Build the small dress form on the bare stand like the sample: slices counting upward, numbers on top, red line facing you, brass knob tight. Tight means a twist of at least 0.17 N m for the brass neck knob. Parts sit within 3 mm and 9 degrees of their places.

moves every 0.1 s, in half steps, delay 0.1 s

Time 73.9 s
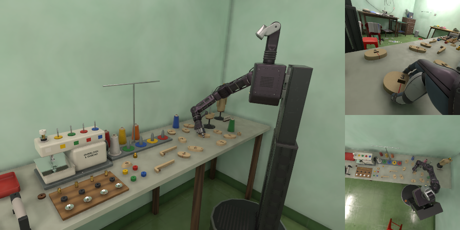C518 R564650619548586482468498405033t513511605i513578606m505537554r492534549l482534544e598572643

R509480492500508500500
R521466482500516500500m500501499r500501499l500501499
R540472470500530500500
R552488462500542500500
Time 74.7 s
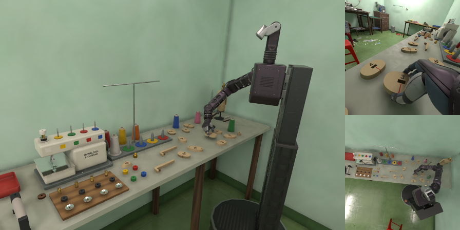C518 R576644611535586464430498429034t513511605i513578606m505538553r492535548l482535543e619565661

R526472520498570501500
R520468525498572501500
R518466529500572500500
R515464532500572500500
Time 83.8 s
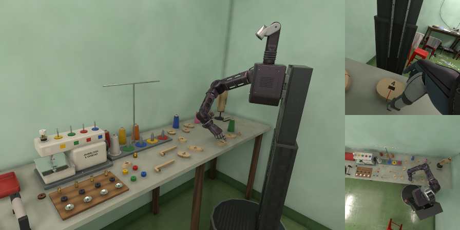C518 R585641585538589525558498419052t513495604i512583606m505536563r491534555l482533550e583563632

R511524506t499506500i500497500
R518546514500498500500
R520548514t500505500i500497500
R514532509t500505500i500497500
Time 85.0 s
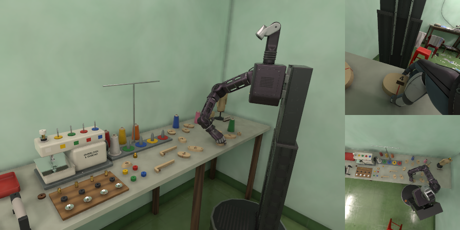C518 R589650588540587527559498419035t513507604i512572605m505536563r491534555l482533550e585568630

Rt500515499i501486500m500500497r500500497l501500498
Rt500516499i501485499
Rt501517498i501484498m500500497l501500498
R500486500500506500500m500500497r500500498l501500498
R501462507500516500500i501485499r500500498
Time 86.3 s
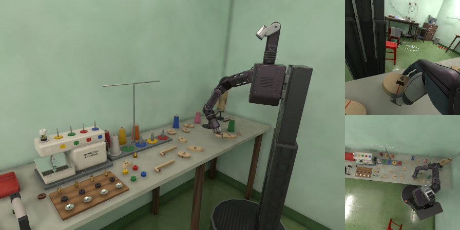C518 R590637598548587493490498400033t513508604i512571605m505537554r492534549l482533544e606558657

R505500539500574500500
R506502537500574500500
R507504539500576500500
R509504537500574500500
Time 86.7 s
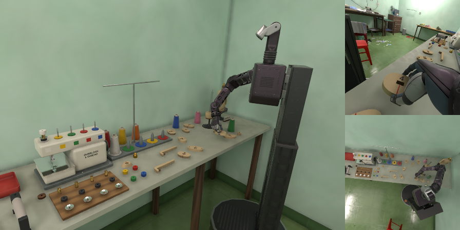C518 R590637605538587470442497418033t513508604i512571605m505537553r492534548l482534543e624556666

R508504536500574500500
R506502534500574500500
R506500537500576500500
R506496537500574500500
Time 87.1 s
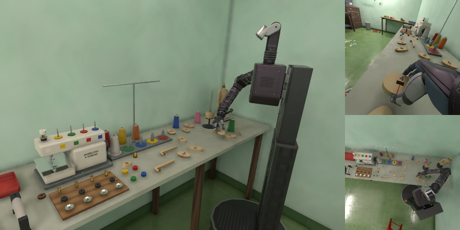C518 R591638613516587454407498464033t513508604i512571605m505537553r492534548l482534543e645554670

R506490537500574500500t500516499i502484499m500501499r500501499l500501500
R503482537500574500500
R499468538500572500500
R495450539501564502500
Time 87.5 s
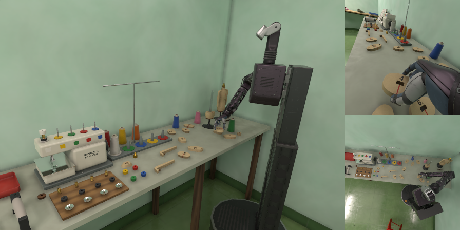C518 R592637621494587451400498509034t512508605i513571605m505538553r492535547l482534543e655553669

R489428533501546502500
R484410524502518499500
R482408516502496499500
R483420507500482500500
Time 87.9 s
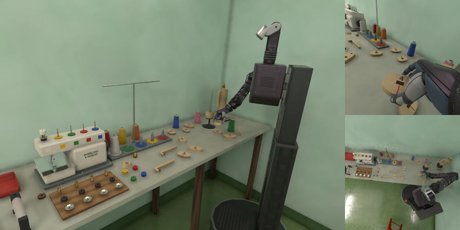C518 R590623628479587456408498540034t512508605i513571605m505538552r492535547l482535543e662545670

R486436505498480501500
R487446503498484501500
R488450505500488500500
R490452506500490500500
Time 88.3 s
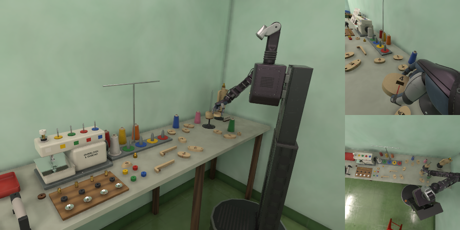C518 R587609629484587454405498530034t512508605i513571605m505538552r492535547l482535543e667537669

R491450514500492500500
R490444516500494500500
R490430528500500500500
R490414540500506500500t502516498r500501500
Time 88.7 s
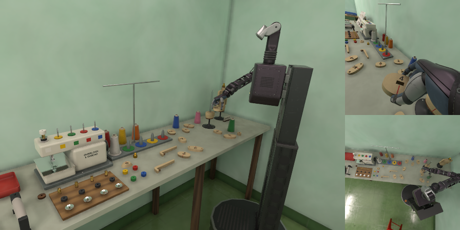C518 R585599632486588454403498524034t512508605i513571605m505538552r492535547l482535543e671534668

R491402559500518500500e544478483
R494398575498532501500e545486479
R497400588497546500500
R498406598499556498500
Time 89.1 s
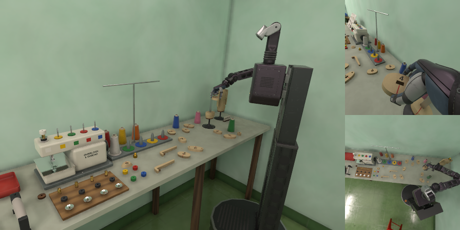C518 R583578646479587456408497539034t513508605i513571605m505538552r492536547l482535543e681529664

R498422600500562500500
R497444596501560502500
R496476578500550500500
R498512549500532500500
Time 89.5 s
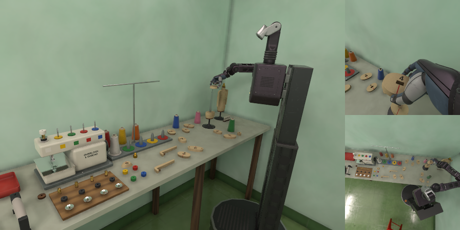C518 R583565664465587466427498569034t513508605i513571605m505538552r492536547l482535543e683528662

R497528521
R498520504502504499500
R499506498
hold
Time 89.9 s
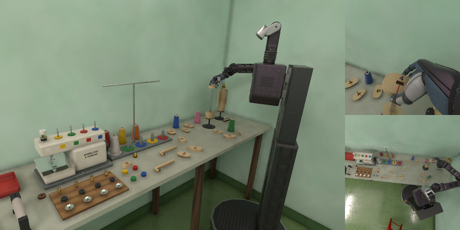C518 R583567671461587471438498579034t513509605i513571605m505538552r492536547l482535543e682528663

hold
hold
hold
R497500497
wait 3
R497510497500502500500
R497522497502502499500
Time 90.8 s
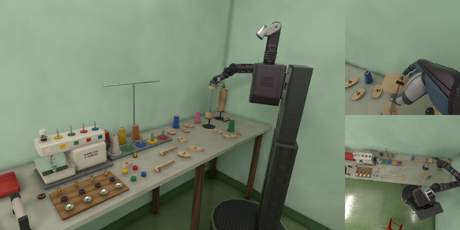C518 R583568671461587471438498579034t513509605i513571605m505538552r492536547l482535543e682528663

R497528497
R497528497
R499528498
R499528498
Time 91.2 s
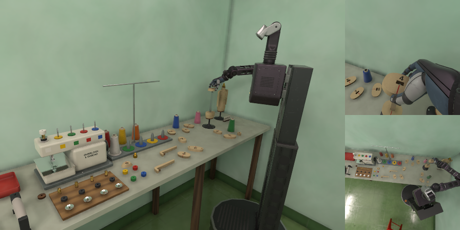C518 R582573671461588472439498579034t513509605i513571605m505538552r492536547l482535543e681528663

R499536498
R499546498
R499568498
R497582497
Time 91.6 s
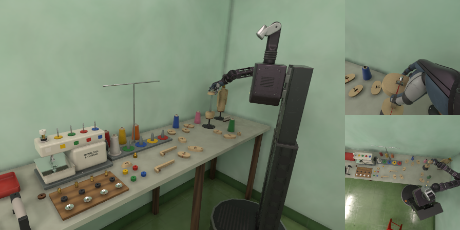C518 R582583671461588472439498579034t513508605i513571606m505538552r492536547l482535543e679529664

R497592497
R497594497
R499594498
R499590498
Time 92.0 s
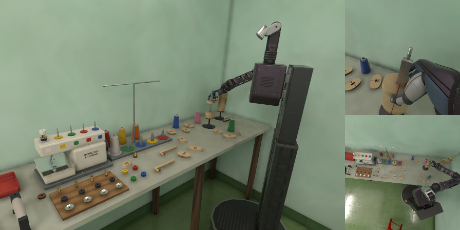C518 R582600671461588472439498579034t513508605i513571605m505538552r492536547l482535543e675532667

R499580498
R499564498
R499546498
R499530498
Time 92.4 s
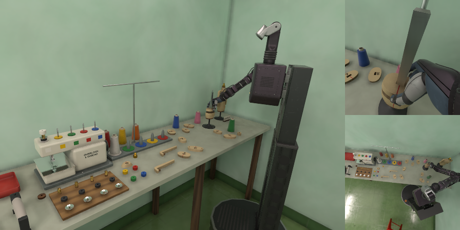C518 R582616671461588472439498579034t513508605i513571605m505538552r492536547l482535543e666537670

R499516498
hold
hold
R497502497502500499500t501512499i500489499
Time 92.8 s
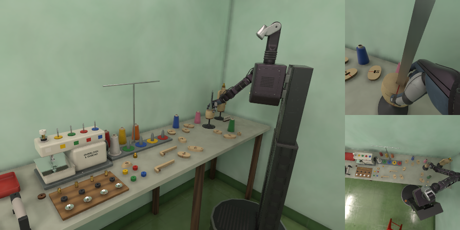C518 R582618671461588472439498579034t513508605i513571606m505538552r492536547l482535543e665538670

Rt501504500i500496500
R497502497503500497500t500499500i500501500
R500498500t500497500i500503500
R516480510t499495500i500504500
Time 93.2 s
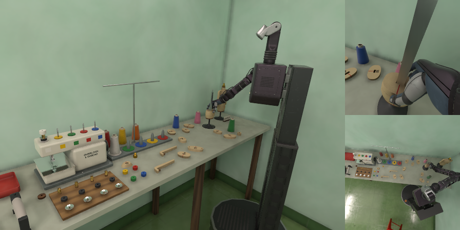C518 R582618671462588473439498579037t514506605i513573605m505538552r492536547l482535543e665538670

R537460518497500503500t499488500i500511500m500499504r500499504l500500501
R559448507t500490500i500509500m500499505r500499503l500499504
R568450483498498501500t500495500i500504500m500500505r500498506e580464467
R563472445500494500500m500500505r500500503l500499502e569480469
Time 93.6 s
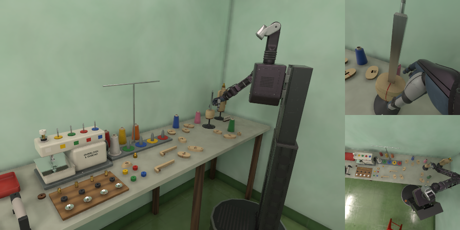C518 R591611673461588472439498579052t513495605i513583606m505537556r492535550l482534546e673533667

R548500410500492500500m500500504r500500503l500500501
R529524384500490500500m500499504r500500502l500500501
R514538373502488499500
R493544371502480499500r500499502l501499503e431530534
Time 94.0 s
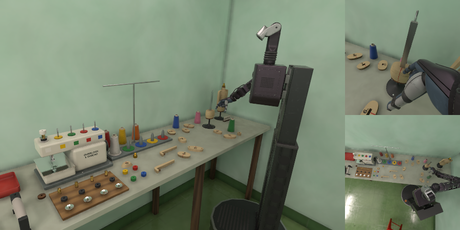C518 R600613651463588470434497575051t513496605i513583606m505537562r492534554l481533548e681533663

R471544376499472498500e401540542
R442544389499458498500e384554535
R415542404500448500500
R392536422500440500500
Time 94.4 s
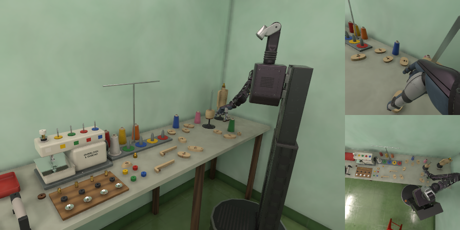C518 R593620631471588463419498559051t513496605i513583606m505536562r492534556l482532550e665540670

R376530441500436500500
R368526453502436499500
R365526456502440499500
R367524455501448502500
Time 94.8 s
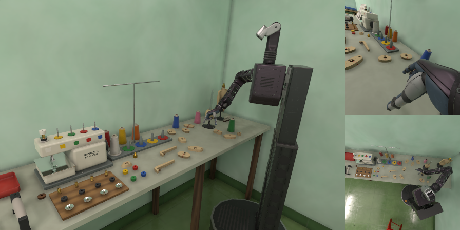C518 R569627619489589455402498519051t513496605i513583606m505536562r492534556l482532550e638548671

R368524453501452502500
R370524452501458502500
R370526452503462500500
R377528451503468500500e385530409
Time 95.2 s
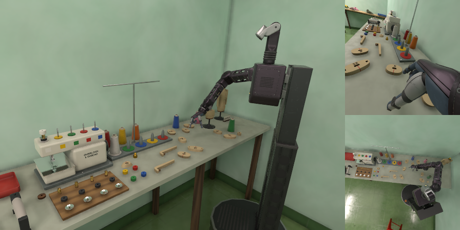C518 R543632610504589454401498486051t513496605i513583606m505536562r492534556l482532550e608548662

R388530452501472502500e407544403
R415536458501478502500e432554408
R440536465501484502500e454552418
R469524480e478536450
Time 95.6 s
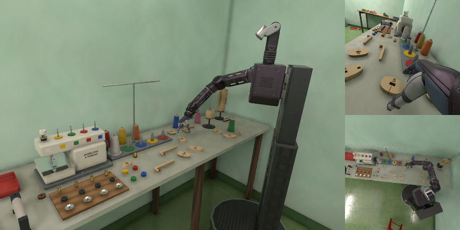C518 R523639601513589456405498468051t513496605i513583606m505536562r492534556l482532550e588556643

R489510491
hold
hold
hold
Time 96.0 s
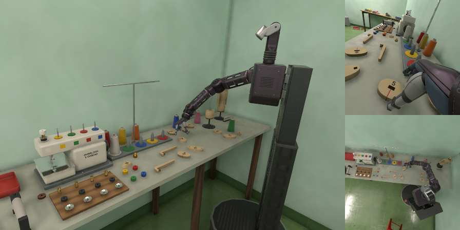C518 R520641599513589456406497466051t513496605i513583606m505536562r492534556l482532550e585560637

hold
R503498497
hold
hold
hold
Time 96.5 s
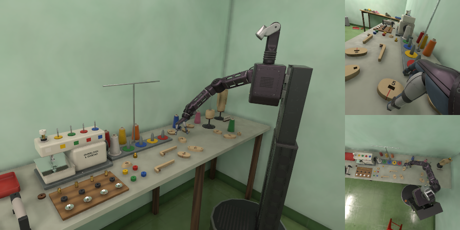C518 R520641599513589457406497466051t513496605i513583606m505536562r492534556l482532550e585560637

R505516490t500503500i500497500
R508532482
R510538478t500503499i500497499
R507532481t500503499i500497499
R504524486t500503500i500496500
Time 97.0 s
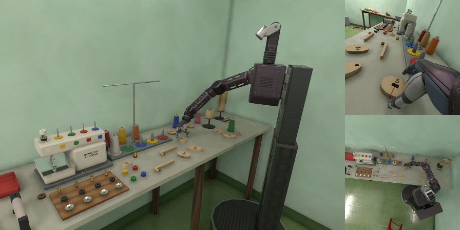C518 R521646597513589456406498466046t513499605i513579606m505536562r492534556l482532550e585564634

R502516490t500505500i500494500
R503508495499500498500t500505500i500494500
Ri500495500
R500500497497500500500t500504500i500495500
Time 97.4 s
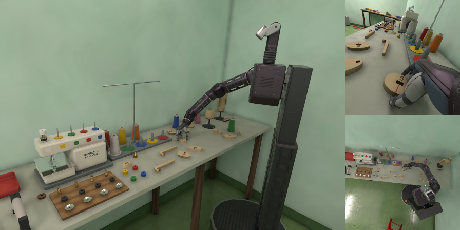C518 R522650595514589456406498466038t513504604i513572605m505536562r492534556l482532550e586568632

R499498498497498500500t500504500i500495500
R502500499497498500500t500504500i500495500
R502500499497500500500t500501500i500498500
Rt500507500i500492499m500500499r500500499l500501499
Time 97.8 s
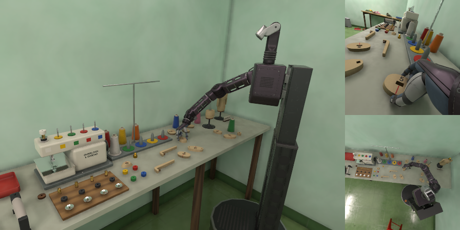C518 R522650595514588455406497465033t513507604i513568605m505536562r492534556l482532550e586569631

Rt500513499i501487498m500500497r500500497l500500498
Rt500516499i501485498l501500498
Rt500517498i501484498m500500497r500500497l501500498
Rm500500497l501500498
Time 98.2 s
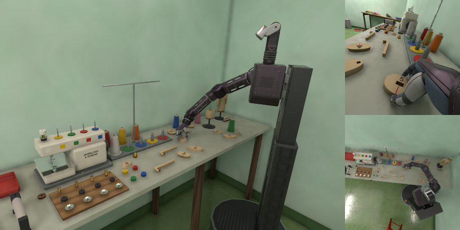C518 R522650595514587454406497466031t513508605i513567605m505537560r492534553l483533548e586569631

R503484500r500500498l500500498
R508454503500502500500m500500497r500500498l500500498
R520426514500506500500
R541412528500510500500m500500498r500500498l500500498
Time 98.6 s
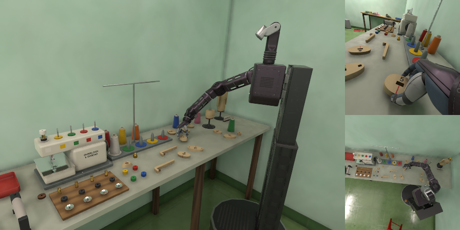C518 R523644596514588454406497467031t513509604i512567605m505537556r492533551l483533546e586565635

R561410542500516500500m500500498r500500498
R577412552499520498500
R588420558499524498500t501516498i502484497m500501498r499501499l500501499
R595424563499528498500
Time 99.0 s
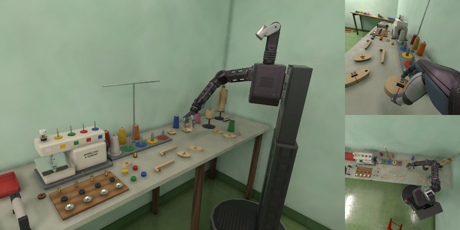C518 R535627605508588452402497478029t513510604i512566605m505537554r492533549l482533544e595547653

R596430564499534498500
R596430567500542497500
R596430567502550499500r500501499l500501499
R595430566500556500500e651466535
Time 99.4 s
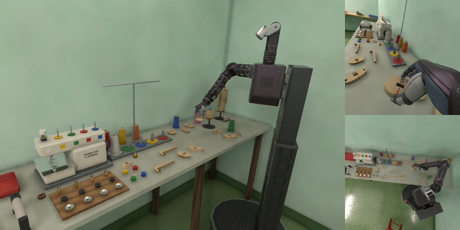C518 R554612619496588452400497505030t513509604i513566605m505538553r491534548l482534543e616533668

R593430567500562500500e674492523
R591430567499566498500e687518503
R579426569500562497500e681534482
R566420572500554497500e661538465
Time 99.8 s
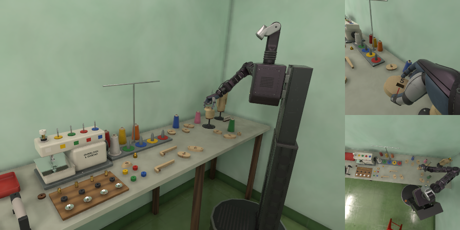C518 R571598633475587458412497547030t513509604i513566605m505538553r492535547l482535543e649530673

R550416578500542497500e630528460
R536410586502530499500e597514462
R524408591502522499500
R514404594500514500500
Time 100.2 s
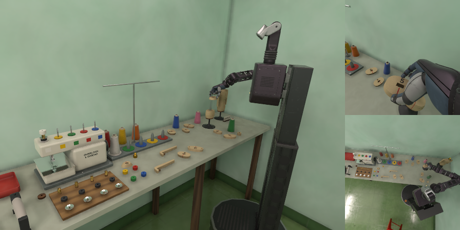C518 R581578652465588467429498570030t513509604i513566605m505538553r492535547l482535543e679536664

R505412591500508500500
R503432585500506500500
R501464568500506500500
R500502543
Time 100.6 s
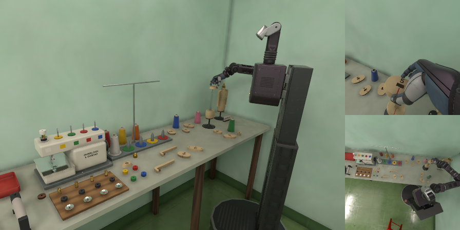C518 R582565668464588468432498573030t513509604i513566605m505538553r492535547l482535543e682535663

R499520520
hold
R499504498
hold
